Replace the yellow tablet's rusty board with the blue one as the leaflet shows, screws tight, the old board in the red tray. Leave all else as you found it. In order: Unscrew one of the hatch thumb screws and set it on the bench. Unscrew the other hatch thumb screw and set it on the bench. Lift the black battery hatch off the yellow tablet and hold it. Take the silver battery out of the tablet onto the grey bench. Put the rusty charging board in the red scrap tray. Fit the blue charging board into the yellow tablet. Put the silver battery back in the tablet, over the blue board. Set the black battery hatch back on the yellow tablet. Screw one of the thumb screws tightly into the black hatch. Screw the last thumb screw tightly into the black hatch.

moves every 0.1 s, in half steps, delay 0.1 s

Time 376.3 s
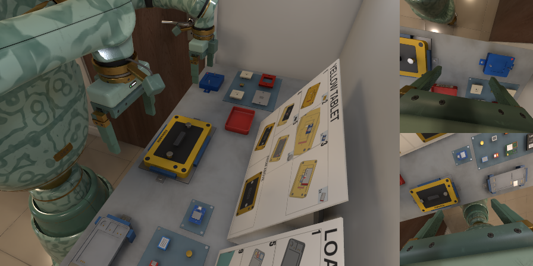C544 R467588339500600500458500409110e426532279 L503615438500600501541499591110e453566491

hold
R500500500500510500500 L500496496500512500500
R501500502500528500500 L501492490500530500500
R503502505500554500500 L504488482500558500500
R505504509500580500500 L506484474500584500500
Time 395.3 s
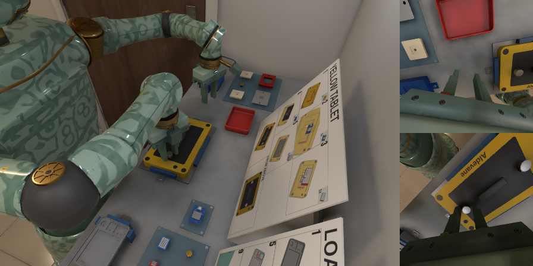C544 R479635362500600500581500558027e454575294 L508630422500600500431500428033e469589482

R497498499497622499500
R497498499497624499500
R498498501500624500500
R500500500500616500500
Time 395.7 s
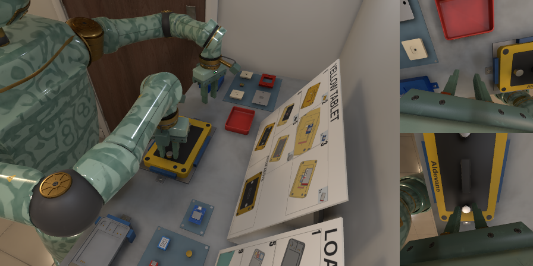C544 R479635362500600500597500474027e454580294 L508630422500600500431500428033e469589482

R500500500500574500500
hold
R498500501500504500500
hold
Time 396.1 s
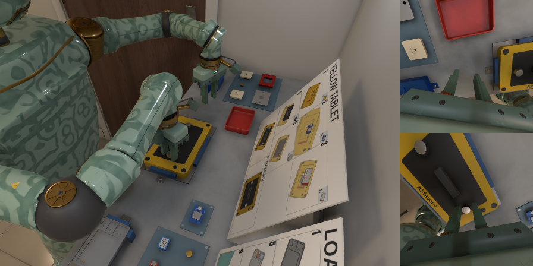C544 R479635362500600500576500435027e453584294 L508630422500600500431500428033e469589482

R500500500500492500482
R500500500500450500500
R500498500500406500500
R499498498500382500500
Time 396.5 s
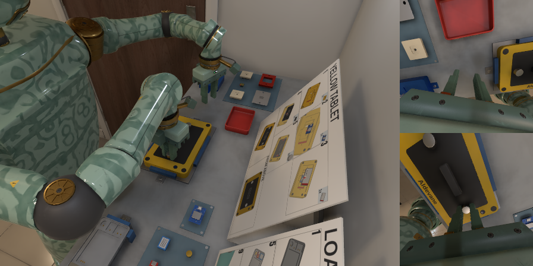C544 R479635362500600500589500454017e454583294 L508630422500600500431500428033e469589482

R497498499502376499500
R497498499502374499500
R497500499500376500500
R497500499500378500500e499480503
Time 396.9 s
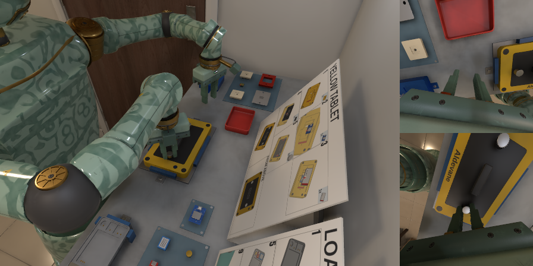C544 R479635362500600500592500540017e454577294 L508630422500600500431500428033e469589482

R497500499500378500500
R497500499502376499500
R497500499502376499500
R497500499500376500500
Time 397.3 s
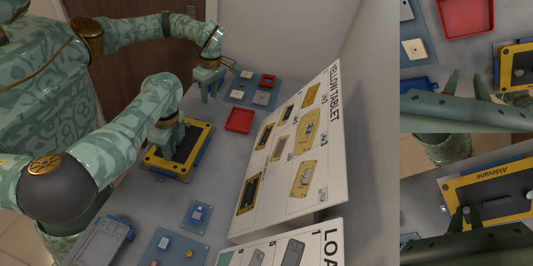C544 R479635362500600500528500596017e453572295 L508630422500600500431500428033e469589482

R497500499500376500500
R497500499500376500500
R497500499502376499500
R497500499502376499500
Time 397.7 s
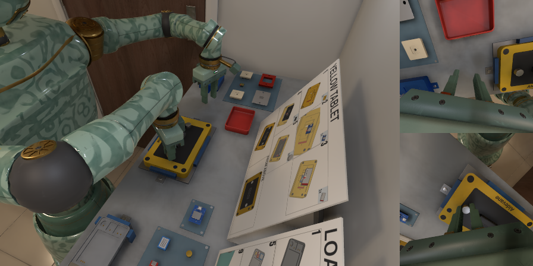C544 R479635362500600500444500583017e453567296 L508630422500600500431500428033e469589482

R497500499500376500500
R499500498500376500500
R499500498500376500500
R499500498500376500500
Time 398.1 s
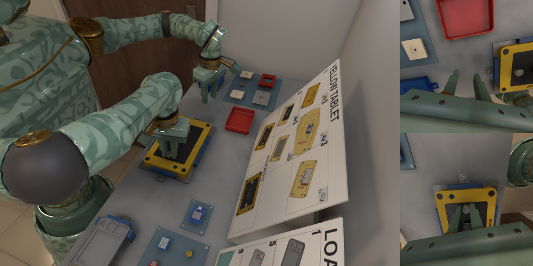C544 R479635362500600500400500508017e452564297 L508630422500600500431500428033e469589482

R499500498502378499500
R499500498502376499500
R499500498500376500500
R499500498500376500500
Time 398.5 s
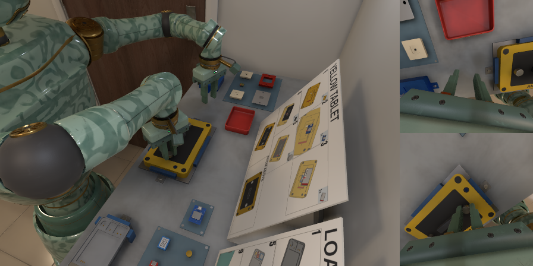C544 R479635362500600500430500428017e452561298 L508630422500600500431500428033e469589482

R499500498500376500500
R499500498500376500500
R499500498502384499500
R499500498502426499500
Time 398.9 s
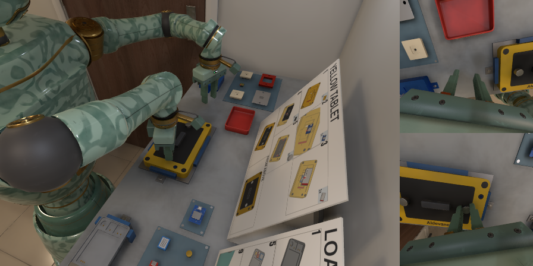C544 R479635362500600500511500401017e452559299 L508630422500600500431500428033e469589482

R499500498500480500510
R499500498500544500500
R500500500500594500500
R498500501500618500500
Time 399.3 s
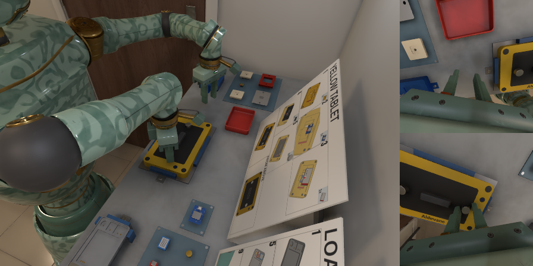C544 R479635362500600500511500401027e452558298 L508630422500600500431500428033e469589482

R498498501500624500500e504518495
R498498501500624500500
R500500500500624500500
R500500500500624500500
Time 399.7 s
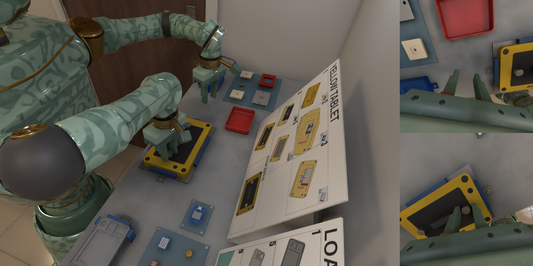C544 R479635362500600500430500428027e452561297 L508630422500600500431500428033e469589482

R500498500498624501500
R499498498498622501500
R498500501500622500500
R498500501499624498500
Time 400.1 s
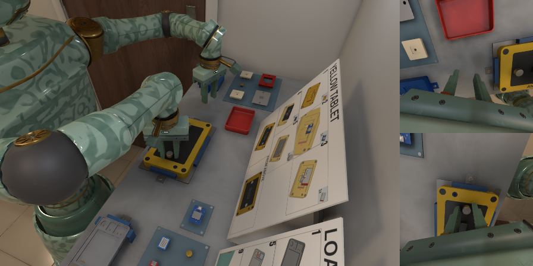C544 R479635362500600500400500508027e452563297 L508630422500600500431500428033e469589482

R498498501500624500500
R500498500498622501500
R499500498498622501500
R498500501497624499500
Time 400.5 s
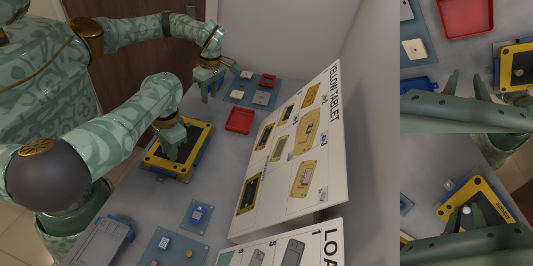C544 R479635362500600500443500582027e453566296 L508630422500600500431500428033e469589482

R498500501499624498500e502524495
R498498501500624500500
R499500498500624500500
R499500498498622501500
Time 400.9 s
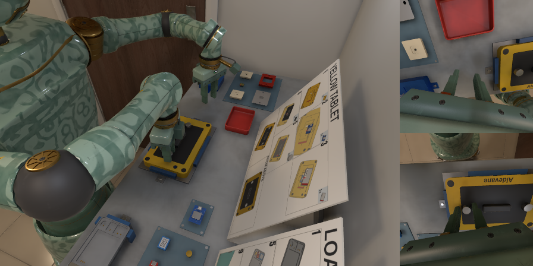C544 R479635362500600500528500596027e453571295 L508630422500600500431500428033e469589482

R500500500498622501500
R498498501500624500500
R498498501499624498500
R497500499498624501500
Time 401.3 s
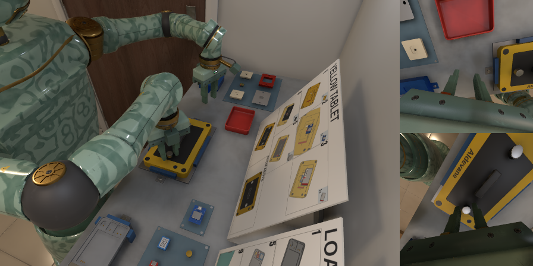C544 R479635362500600500592500539027e453575294 L508630422500600500431500428033e469589482

R498500501498624501500
R500500500500624500500e500536500
R500498500500614500500
R499498498500574500500
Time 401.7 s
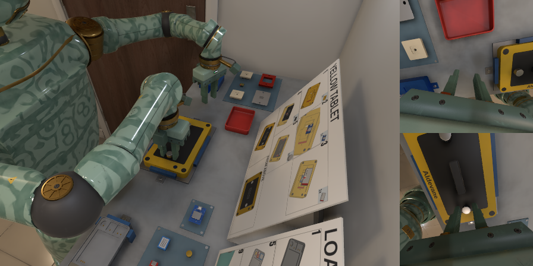C544 R479635362500600500589500454027e453581294 L508630422500600500431500428033e469589482

R500498500500530500500
R498500501
hold
R498500501500490500482
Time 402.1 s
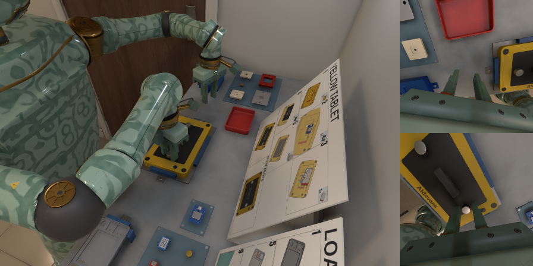C544 R479635362500600500576501435027e453584294 L508630422500600500431500428033e469589482

R500500500500450500500
R500498500500406500500
R500500500500382500500
R500500500502378499500
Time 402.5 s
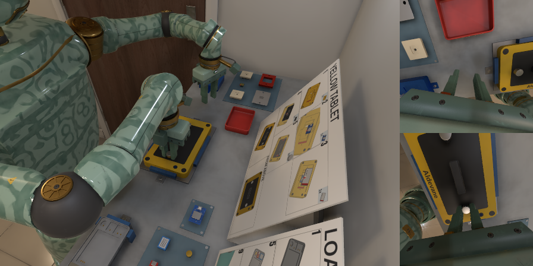C544 R479635362499600500597501474017e453581294 L508630422500600500431500428033e469589482

R497500499502376499500
R497500499501376497500
R497500499499376498500
R497500499500376500500
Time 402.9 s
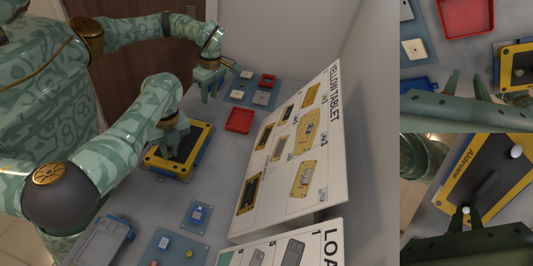C544 R479635362500600500581500558017e453575294 L508630422500600500431500428033e469589482

R497500499500376500500
R497500499500376500500
R497500499500376500500
R497500499500376500500
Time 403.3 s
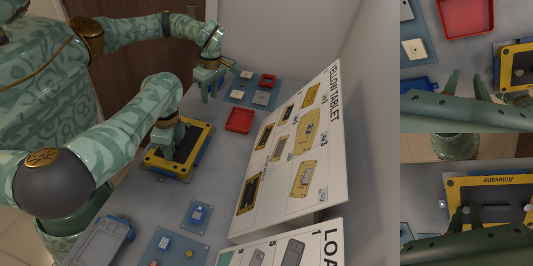C544 R479635362500600500506500600017e453570295 L508630422500600500431500428033e469589482

R497500499502376499500
R497500499502376499500
R497500499500376500500
R497500499500376500500
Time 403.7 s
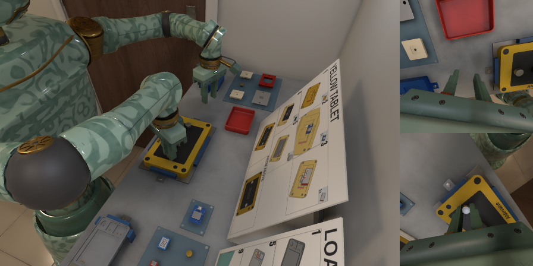C544 R479635362500600500427500568017e453565296 L508630422500600500431500428033e469589482

R499500498500378500500
R499500498500378500500
R499500498500376500500
R499500498500376500500
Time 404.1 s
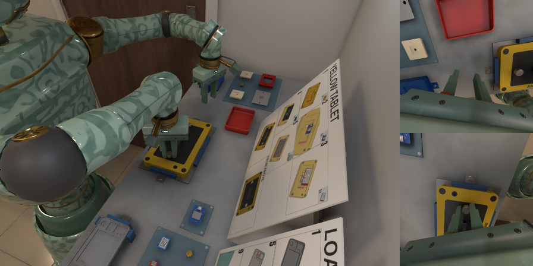C544 R479635362500600500401500487017e452562297 L508630422500600500431500428033e469589482

R499500498500376500500
R499500498502376499500
R499500498502376499500
R499500498500376500500
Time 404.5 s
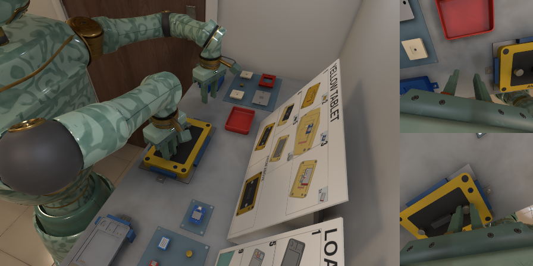C544 R479635362500600500447500415017e452560298 L508630422500600500431500428033e469589482

R499500498500376500500
R499500498500384500500
R499500498500424500500
R499500498500478500510
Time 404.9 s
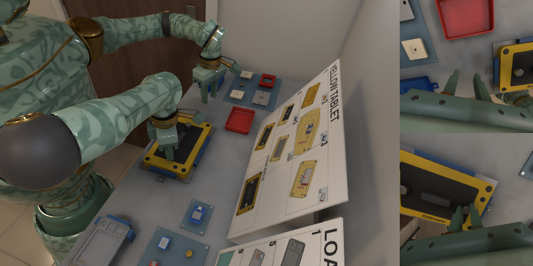C544 R479635362500600500528500404017e451558299 L508630422500600500431500428033e469589482

R499500498500544500500
R500500500500596500500e503516494
R498500501500620500500
R498500501500624500500
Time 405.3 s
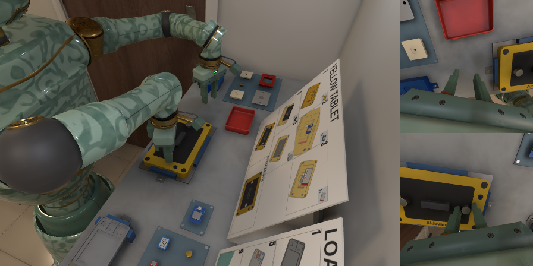C544 R479635362500600500489500401027e452559298 L508630422500600500431500428033e469589482

R498498501500624500500
R500498500500624500500
R500498500500624500500
R500500500498624501500
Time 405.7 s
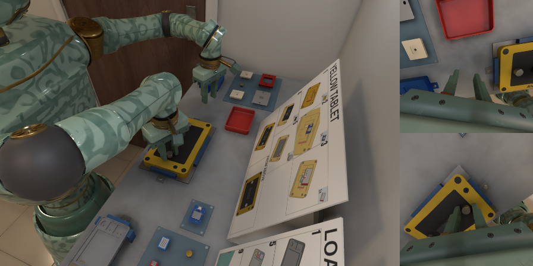C544 R479635362500600500416500445027e452561297 L508630422500600500431500428033e469589482

R499500498498622501500
R498500501500622500500
R498498501500624500500
R498498501500624500500
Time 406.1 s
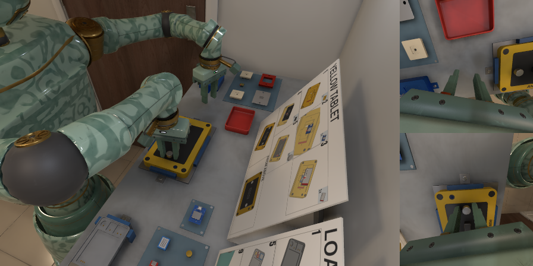C544 R479635362500600500405500530027e452564297 L508630422500600500431500428033e469589482

R499500498497624499500
R499500498497624499500
R498498501500624500500e503522496
R498498501500622500500
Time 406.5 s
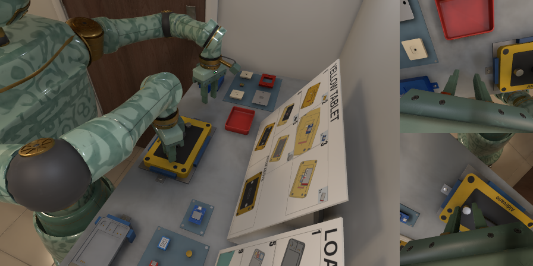C544 R479635362500600500463500593027e453566296 L508630422500600500431500428033e469589482

R500500500500624500500
R500500500498624501500
R498500501498624501500
R498500501498622501500
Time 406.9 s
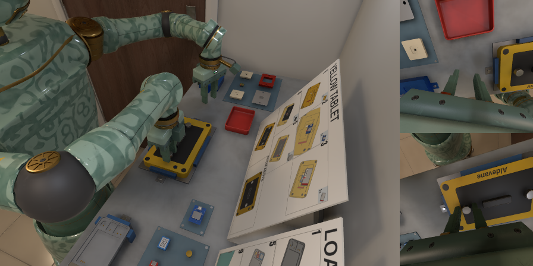C544 R479635362499600500548500587027e453571295 L508630422500600500431500428033e469589482

R498498501499624498500
R499498498499624498500e502532495
R499500498500624500500
R499500498498624501500
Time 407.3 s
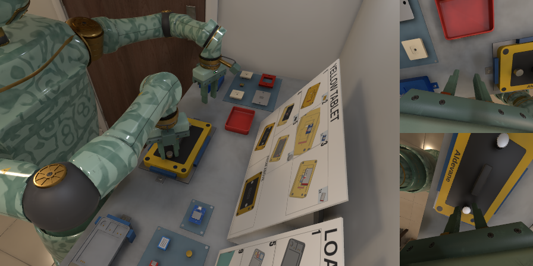C544 R479635362500600500598500518027e454576294 L508630422500600500431500428033e469589482

R498498501498624501500
R498500501500614500500
R498500501500574500500
R499500498500530500500
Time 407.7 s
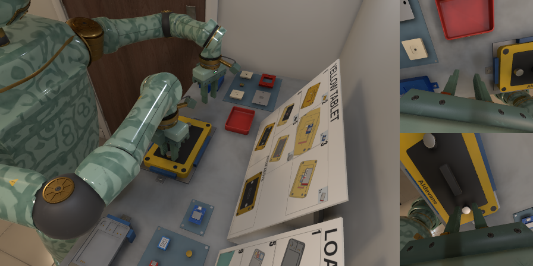C544 R479635362500600500580500440027e454582294 L508630422500600500431500428033e469589482

hold
hold
hold
hold
R498498501500450500482
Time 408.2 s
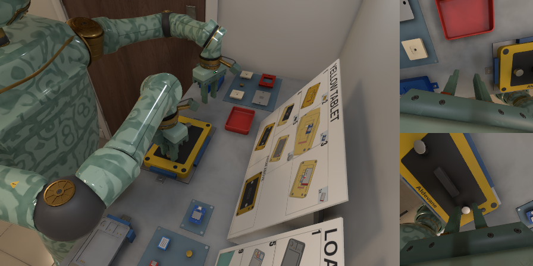C544 R479635362500600500576500435027e454583294 L508630422500600500431500428033e469589482

R498498501500402500500
R500498500500378500500
R498498501500376500500
R498498501502374499500
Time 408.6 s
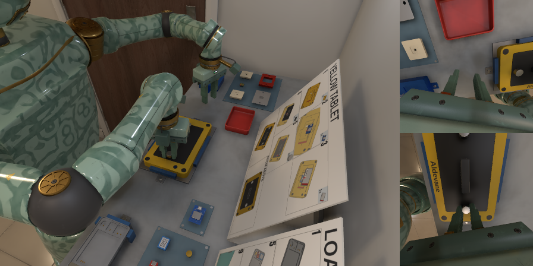C544 R479635362500600500600500495017e454579294 L508630422500600500431500428033e469589482

R498498501502376499500
R498500501502376499500
R497500499500376500500
R497500499500376500500
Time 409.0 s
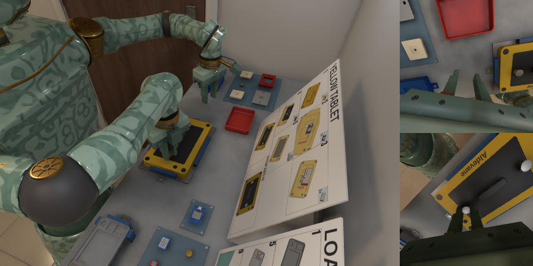C544 R479635362500600500566500575017e453573295 L508630422500600500431500428033e469589482

R497500499500376500500
R497500499502378499500
R497500499502378499500
R496500497500376500500
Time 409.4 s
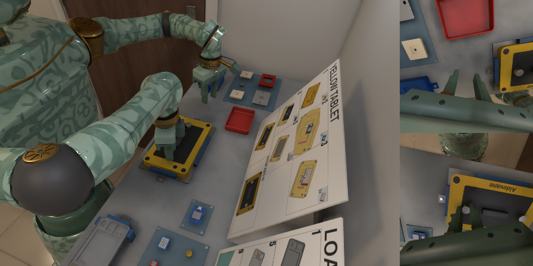C544 R479635362500600500485500599017e453568296 L508630422500600500431500428033e469589482

R496500497500376500500
R496500497500376500500
R498500496500376500500
R498500496500378500500
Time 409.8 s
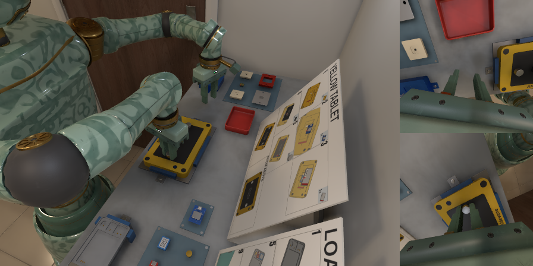C544 R479635362501600500414500550017e453564297 L508630422500600500431500428033e469589482

R498500496500376500500
R498500496500376500500
R498500496500376500500
R501500497500376500500
